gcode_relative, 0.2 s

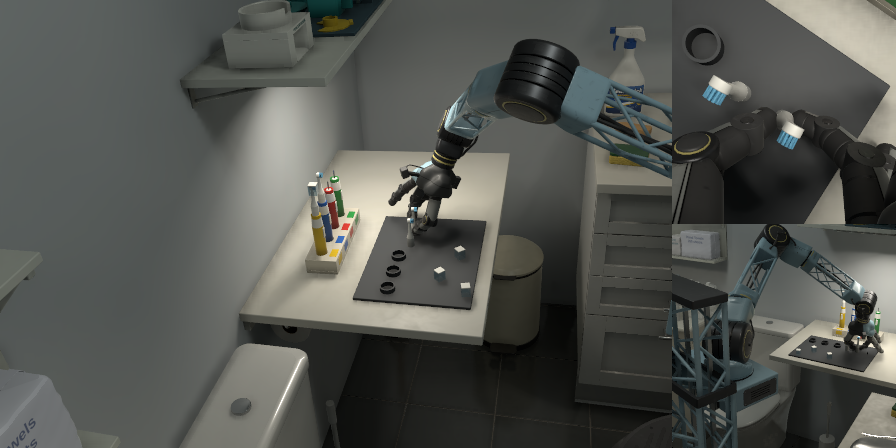R 813 24 870, 31 29 -90, 75 -65 4, 10, tips 0 -17 175, 30 107 170, 0 15 178, -30 106 172. Base. Camera 35 1268 1800, 55 -65 -52, -81 -58 -12

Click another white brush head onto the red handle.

G91 G1 X0.2 Y0.2 Z10.7 A0.0 B0.0 C0.0 S0.1
M100 (index) 0.0 -5.0 3.1
